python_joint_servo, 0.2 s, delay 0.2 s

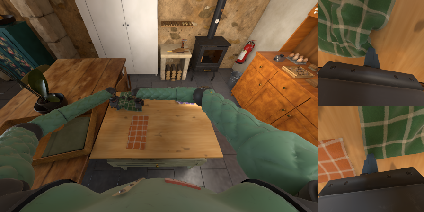R joints 66 5 -99 69 69 -71 -24, 770 180 793, 1 0 -100, 100 7 1, 0. L joints 44 48 -64 85 61 -77 -57, 783 390 794, 1 0 -100, -100 0 -1, 0. Torso joints 855. Base. Head 0 50. Camera 143 6 1609, 64 0 -77, 0 -100 0
right.servo_j([1.147, 0.088, -1.727, 1.213, 1.211, -1.244, -0.420])
right.gripper.move(0.000)
left.servo_j([0.763, 0.841, -1.112, 1.485, 1.064, -1.336, -0.991])
left.gripper.move(0.000)
torso.move(0.855)
base.move(0.000, 0.000, 0.000)
head.move(-0.002, 0.872)

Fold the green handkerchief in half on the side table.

right.servo_j([1.142, 0.127, -1.737, 1.293, 1.195, -1.258, -0.403])
left.servo_j([0.734, 0.877, -1.110, 1.541, 1.061, -1.330, -0.968])
